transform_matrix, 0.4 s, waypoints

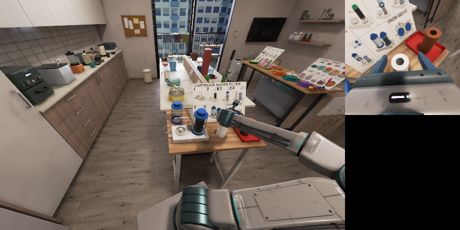R 361 -407 159, 43 -68 -59, -84 -53 0, 86. Base. Camera 3 117 621, 72 -30 -63, -39 -92 0
matrix: 0.321 -0.845 0.428 0.361 -0.501 -0.535 -0.680 -0.407 0.804 0.004 -0.595 0.159; gripper: 0.086
base: 0.000 0.000 0.000

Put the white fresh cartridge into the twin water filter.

matrix: 0.338 -0.826 0.451 0.365 -0.489 -0.563 -0.666 -0.393 0.805 0.005 -0.594 0.155
